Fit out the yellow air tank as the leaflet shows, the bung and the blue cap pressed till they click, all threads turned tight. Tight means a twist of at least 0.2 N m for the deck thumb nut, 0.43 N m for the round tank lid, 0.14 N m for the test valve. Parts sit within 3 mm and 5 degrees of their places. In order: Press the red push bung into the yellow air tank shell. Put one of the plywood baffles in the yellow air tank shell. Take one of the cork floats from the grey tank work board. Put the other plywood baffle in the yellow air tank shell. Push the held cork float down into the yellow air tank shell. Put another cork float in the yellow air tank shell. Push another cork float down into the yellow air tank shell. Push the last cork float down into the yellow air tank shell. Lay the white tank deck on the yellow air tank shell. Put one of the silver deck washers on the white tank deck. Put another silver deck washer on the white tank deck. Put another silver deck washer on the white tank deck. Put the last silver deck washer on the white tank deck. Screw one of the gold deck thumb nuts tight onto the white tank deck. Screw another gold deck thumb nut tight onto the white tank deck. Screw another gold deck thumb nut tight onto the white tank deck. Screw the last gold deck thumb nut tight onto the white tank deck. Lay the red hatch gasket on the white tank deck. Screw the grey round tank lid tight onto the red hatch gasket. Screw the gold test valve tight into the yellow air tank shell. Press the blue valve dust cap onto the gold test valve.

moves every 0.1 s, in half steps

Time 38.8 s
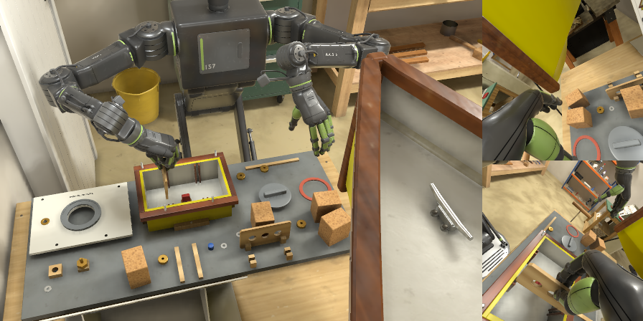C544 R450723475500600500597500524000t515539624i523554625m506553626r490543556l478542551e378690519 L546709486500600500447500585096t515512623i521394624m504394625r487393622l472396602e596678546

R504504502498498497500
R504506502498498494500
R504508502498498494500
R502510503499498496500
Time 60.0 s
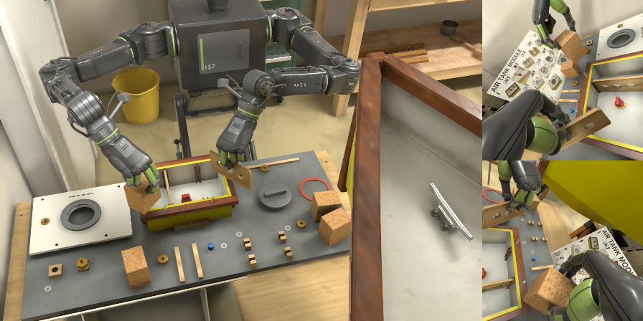C544 R441709446500600500587500451048t516515624i524577625m506577625r490543556l478542550e381681516 L494718475500600500565500576000t515462624i525448626m506447625r490458556l478458551e574686529

L442500553501562502500
L442500550501562502500
L448506541500554500500
Rt500520497m500491498 L458508527500542500500
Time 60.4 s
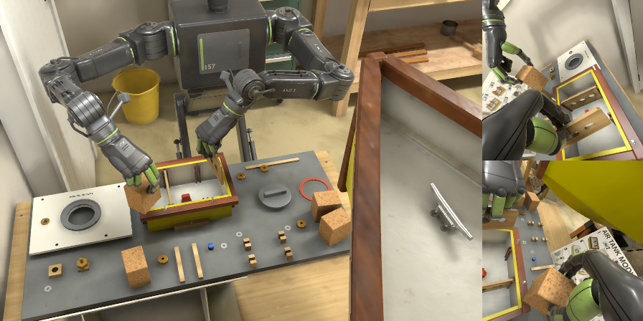C544 R441709446500600500587500451048t516515624i524577625m506577625r490543556l478542550e381681516 L481719484500600500591500541000t515462624i525448626m506447625r490458556l478458551e568690527

L468512510500532500500
L478514496500522500500
L486514488
L493512486
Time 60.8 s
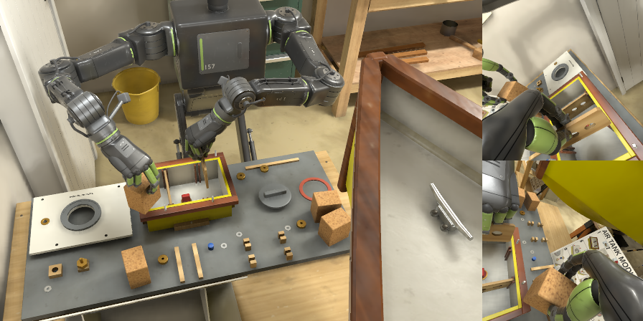C544 R441709445500600500587500451048t515515624i524577625m506577626r490543556l478542550e381681516 L476722484500600500597500525000t515462624i525448626m506447625r490458556l478458551e561692525

L499506491500500500500
hold
Lt508455470i491527484r499499500l500500499
hold
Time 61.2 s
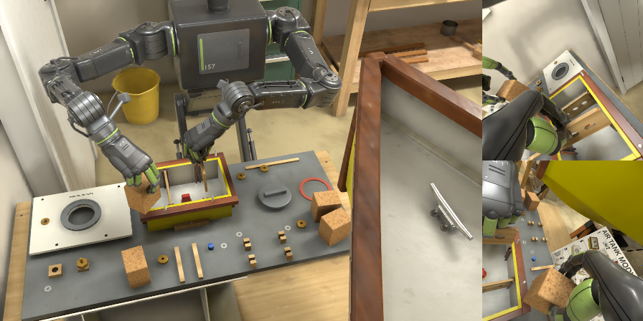C544 R441709446500600500587500451048t515515624i524577625m506577626r490543556l478542550e381681516 L475723483500600500597500524000t515462624i524448626m506447625r490458556l478458551e560693525

L501498502
L500500500502498503500
L496504498503496505500
L496506498503494505500
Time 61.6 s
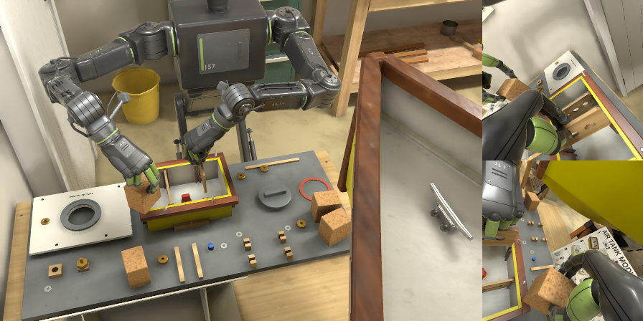C544 R441709446500600500587500451048t515515624i524577625m506577626r490543556l478542550e381681516 L474724482498600502596502526000t515462624i524448626m506447625r490457556l478458551e560694525

L499508498502496503500
L502508499502498503500
L501508502
L501508502
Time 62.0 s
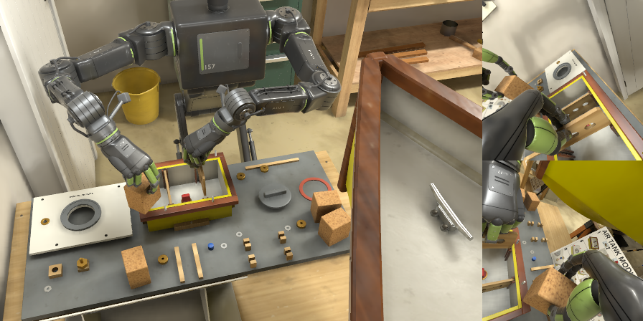C544 R441709446500600500587500451048t515515624i524577625m506577626r490543556l478542550e381681516 L474726481496600504596503528000t515462624i524448626m506447625r490457556l478458551e560696525

L502508503
L502508503
L502508503
L501508502
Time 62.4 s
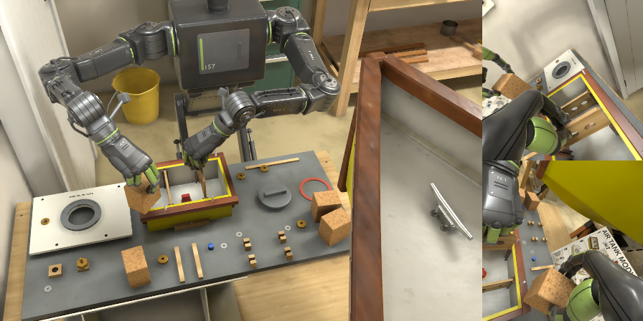C544 R441709446500600500587500451048t515515624i524577625m506577626r490543556l478542550e381681516 L474728481496600503596503528000t515462624i524448626m506447625r490457556l478458551e560697525

L501508502e500498500
L501510504
L501496504
hold
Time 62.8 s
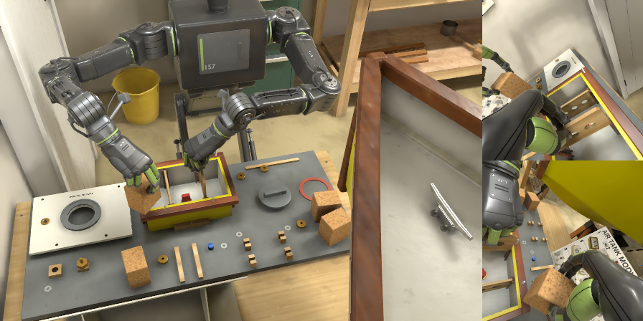C544 R441709445500600500587500451048t515515624i524577625m506577626r490543556l478542550e381681516 L474729481496600504596503528000t515462624i524448626m506447625r490457556l478458551e561697525

hold
hold
Rt502520497i499491499
hold
L501496504
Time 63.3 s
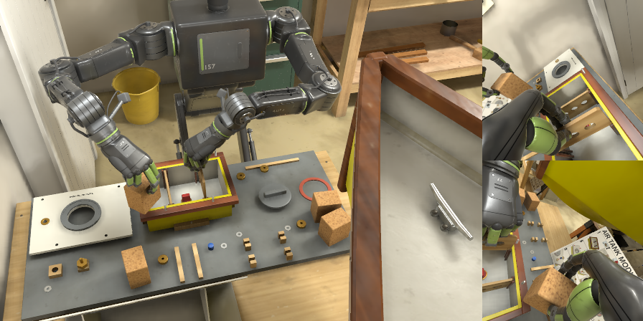C544 R441709446500600500587500451048t515515624i524578625m506578626r490543556l478542550e381681516 L474729481496600504596503528000t515462624i524448626m506447625r490457556l478458551e560697525

L501486504
L501476504
L502472503
L502474503
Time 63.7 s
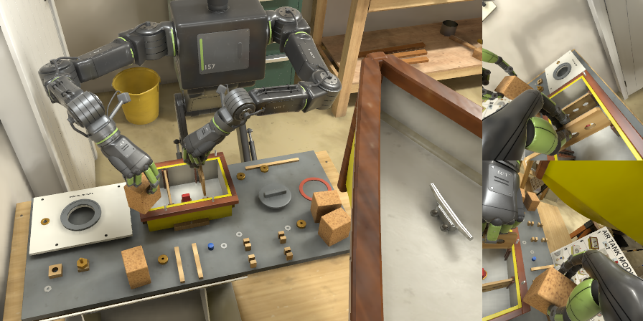C544 R441709446500600500587500451048t515515624i524578625m506578626r490543556l478542550e381681516 L474725482496600503596503528000t515462624i524448626m506447625r490457556l478458551e560695525

L502484503t510455470i491528484
hold
L501496502
hold
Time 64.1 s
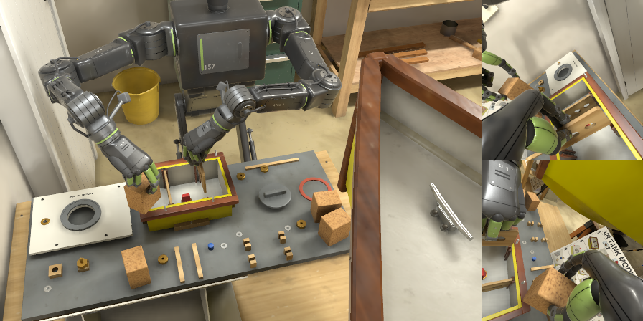C544 R441709446500600500587500451048t515515624i524578625m506578626r490543556l478542550e381681516 L474723481496600504596503528000t515462624i524448626m506447625r490457556l478458551e560694525

L501498504
L502502503
L504508502498498501500
L504510502496498501500
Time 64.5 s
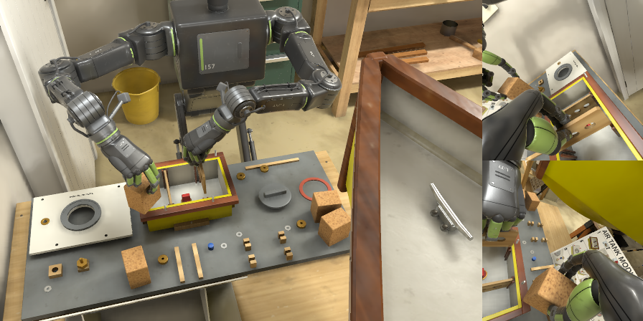C544 R441709446500600500587500451048t515515624i524578625m506578626r490543556l478542550e381681516 L474724481496600503596503528000t515462624i524448626m506447625r490457556l478458551e561694525

L502510503
L502508503
L502508503
L501508502
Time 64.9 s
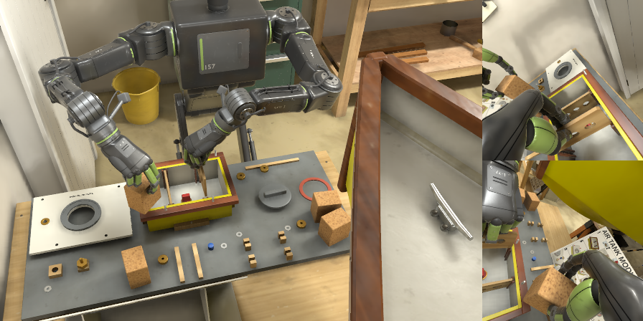C544 R441709446500600500587500451048t515515624i524578625m506578626r490543556l478542550e381681516 L474727481496600502596504529000t515462624i524448626m506447625r490457556l478458551e561696525

L501508502
L501508502
L502508503
L502508503
